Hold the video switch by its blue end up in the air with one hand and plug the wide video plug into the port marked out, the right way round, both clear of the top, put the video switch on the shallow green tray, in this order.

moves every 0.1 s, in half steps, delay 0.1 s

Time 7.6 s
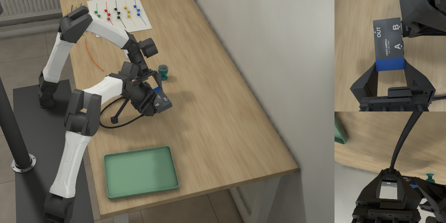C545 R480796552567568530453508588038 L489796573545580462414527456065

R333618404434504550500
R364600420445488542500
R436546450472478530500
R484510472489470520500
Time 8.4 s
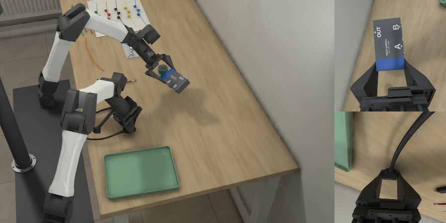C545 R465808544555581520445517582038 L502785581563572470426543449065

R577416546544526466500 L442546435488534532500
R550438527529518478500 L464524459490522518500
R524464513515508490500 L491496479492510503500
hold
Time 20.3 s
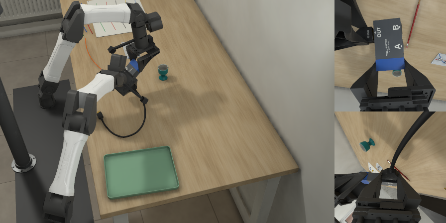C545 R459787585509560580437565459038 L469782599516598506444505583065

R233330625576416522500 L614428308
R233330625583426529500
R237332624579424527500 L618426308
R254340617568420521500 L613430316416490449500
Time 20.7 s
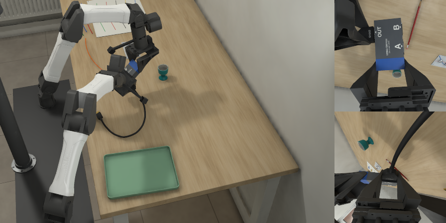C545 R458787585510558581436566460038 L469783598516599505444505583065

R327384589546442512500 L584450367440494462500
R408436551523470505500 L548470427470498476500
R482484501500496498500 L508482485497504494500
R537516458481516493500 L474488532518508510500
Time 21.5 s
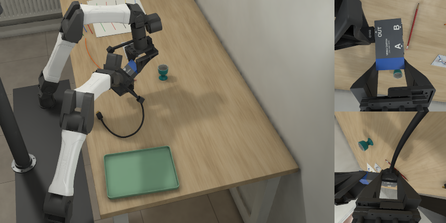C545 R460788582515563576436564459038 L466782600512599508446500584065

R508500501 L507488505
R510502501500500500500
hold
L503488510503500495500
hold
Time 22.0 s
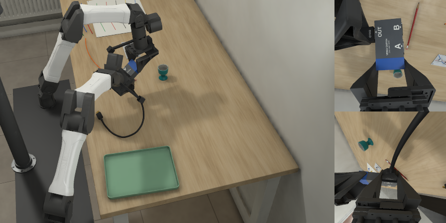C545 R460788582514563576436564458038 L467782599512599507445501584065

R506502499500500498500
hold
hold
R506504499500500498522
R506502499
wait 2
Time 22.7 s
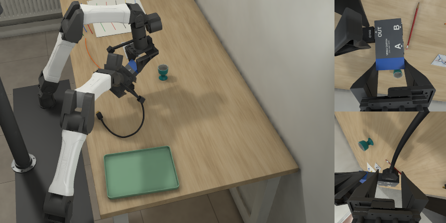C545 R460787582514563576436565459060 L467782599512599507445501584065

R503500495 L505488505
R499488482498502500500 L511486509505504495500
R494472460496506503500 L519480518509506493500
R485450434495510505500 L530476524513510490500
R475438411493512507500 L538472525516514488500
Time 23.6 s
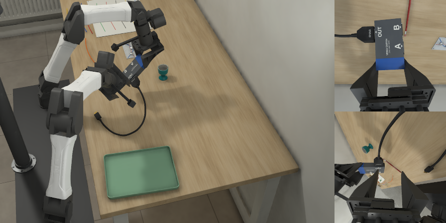C545 R453774558517569570428558461060 L477777602523596519457493590065

R485482397491510507500 L536478442518536496500
R487484409493510505500 L531480447518538497500
R495488420493510505500 L526480454520538497500
R502492425493512505500 L522482458520538499500
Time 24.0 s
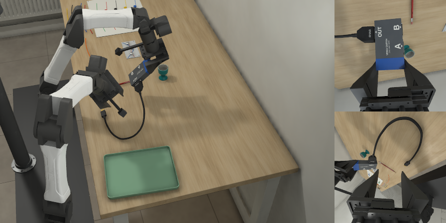C545 R451770539518574565423552463060 L484776591529593522479483596065

R504496427493512505500 L516486457520540501500
R504498427493512505500 L512488458520540501500
R504498427493510505500 L512488456520540501500
R506498424493510505500 L512484454520540501500
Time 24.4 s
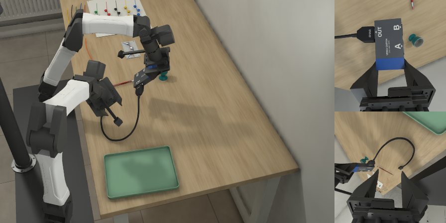C545 R451770525520577560419547466060 L487776581534591524505473596065

R509500422495510505500 L511480450522540501500
R513502419495510505500 L509482446522540501500
R513504419495510505500 L508484444522538501500
R513504417497508505500 L510484442522538499500
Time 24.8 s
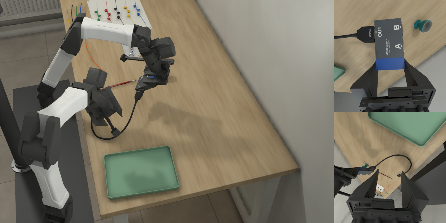C545 R453769511521580556415544469060 L489777570537590525531463588065

R512504415497506505500 L513486438522540499500
R514504413497506505500 L511490434523540503500
R514506415497508505500 L509492432523540503500
R514510415499508506500 L508494428523540503500
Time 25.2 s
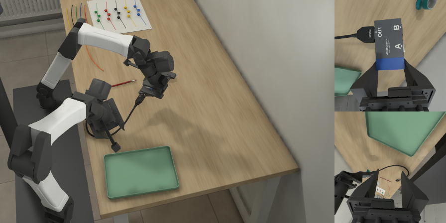C545 R457770494522582553413541473060 L491777555541588524553456572065

R515514417499506506500 L506494430523538503500
R517514419501506506500 L507492432522538501500
R515512421501506506500 L505490435522538501500
R513510419501508506500 L503490437524538501500
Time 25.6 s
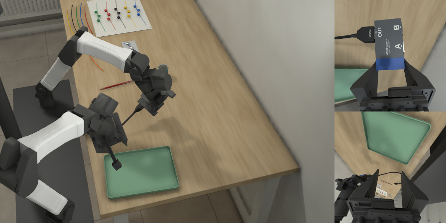C545 R460772478522583552410538478060 L491780540543588522572452551065

R511510424501508506500 L503492437524538501500
R512512426501510506500 L501494437524538501500
R512510430501510508500 L502494439524538501500
R512508430501510508500 L502494441524540501500
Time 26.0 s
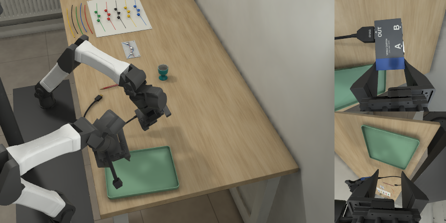C545 R464774463523583551408535484060 L491782526545587521584451525065

R511506434501512508500 L500494443524538501500
R507506438503512508500 L498494446526538498500
R504506441503512508500 L501494447526538498500
R502504441503514508500 L503492451524538499500
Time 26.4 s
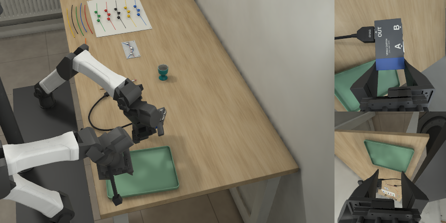C545 R467774451523583550405531492060 L489786513546587520589454496065

R500502445501516510500 L504492455524538497500
R501500449503516508500 L504492457524538497500
R503498461503516508500 L502492459524538497500
R502498471503516508500 L503494461524538497500
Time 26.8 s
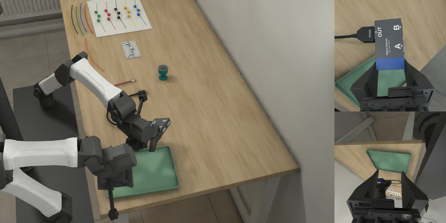C545 R467775440524584548403526503060 L487789503547586519586461468065

R502496484503516508500 L501494464523536495500
R503498492503516508500 L501494465523536495500
R501498496503516508500 L501494467523536495500
R500498498503516508500 L504492469523536495500
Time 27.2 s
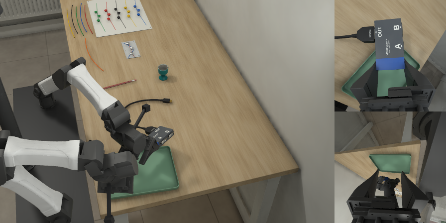C545 R467775437524585547403520513060 L485792495548586518576469443065

R499496496501516506500 L504490471525538492500
R499496496501516506500 L504490471523538493500
R499496496501516506500 L504492473523536493500
R497496496501514504500 L506488471521536493500
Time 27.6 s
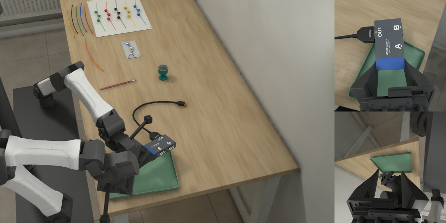C545 R467775436525585546404516524060 L483796489549585517559481421065

R496494499501512504500 L504486469519536493500
R494492499499512504500 L502488471519536493500
R494492499498510502500 L501492476517530494500
R492492499498510502500 L501490478513524492500
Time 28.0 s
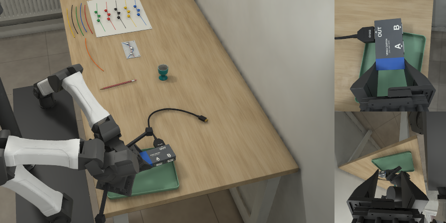C545 R466774436526586544406512532060 L481800484550585515538495408065

R492492501498508502500 L505488481507518491500
R492494501498506502500 L508490485505512491500
R494496501500504500500 L509484491503506492500
hold
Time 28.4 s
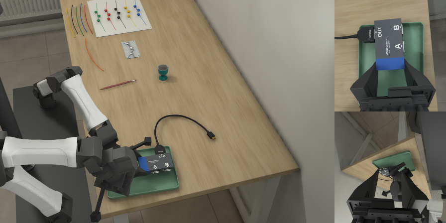C545 R464773436527587542407511536060 L479804482549586515527501404065

hold
hold
hold
L512480486498500484500
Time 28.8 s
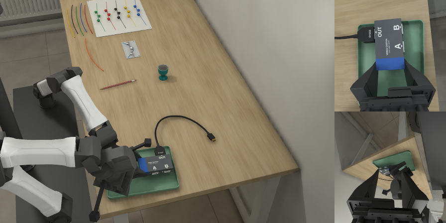C545 R464773436527587542408512536060 L479804482549586515527501404065

L509486481495502478500
L507492475495502477500
L505496477495500477500
L507494475
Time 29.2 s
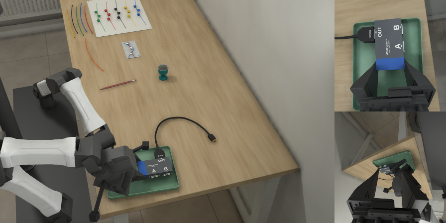C545 R464773436527587542408512536060 L478808479553584512525498403065

L509492479
L512492482
L512494484
L507504489497500492500
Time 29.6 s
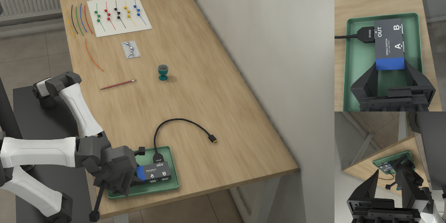C545 R464773436527587542408512536060 L478811476557581512525497403065

L501512494500502498500
L495518497500502502500
L494522497503502504510
L494522499
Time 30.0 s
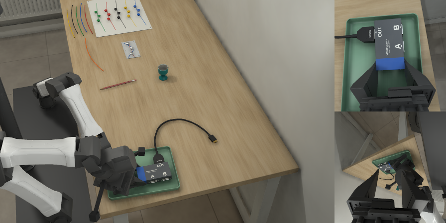C545 R464773436527587542408512536060 L478811476557581511525496403067

hold
L492524499
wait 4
L488504500502502502500
L482480501502502500500
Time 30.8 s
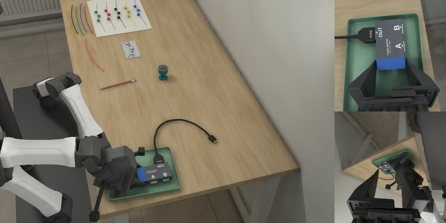C545 R464773436527587542408512536060 L477811476558581512525496403075

L472454500
L469426496
L469410492
L471408492
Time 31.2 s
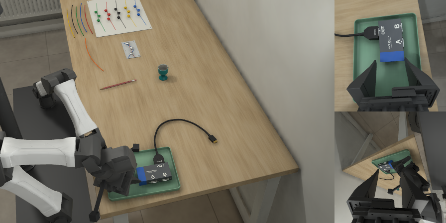C545 R464773436527587542408512536060 L472803476557581512524498403075

L475424493
L481442497
L488466498
hold
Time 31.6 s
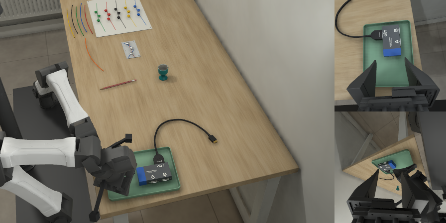C545 R464773436527587542408512536060 L468790475557581512524497403075

L498488498
hold
hold
hold
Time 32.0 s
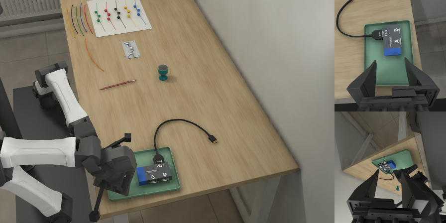C545 R464773436527587542408512536060 L467790475557581512524498403075

hold
hold
hold
hold
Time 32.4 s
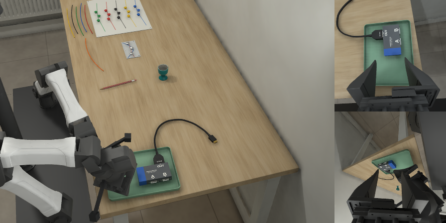C545 R464773436527587542408512536060 L467790475557581512524498403075

done
